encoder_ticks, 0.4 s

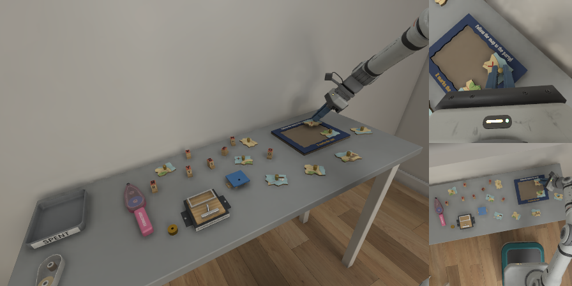R joints 16 52 78 -131 -51 -108, 752 -66 43, 31 52 -80, 86 -52 0, 10. Torso joints 425. Camera 84 527 465, 83 -19 -53, -28 -96 -9
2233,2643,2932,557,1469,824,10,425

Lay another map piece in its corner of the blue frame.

2234,2655,2931,564,1476,813,0,425
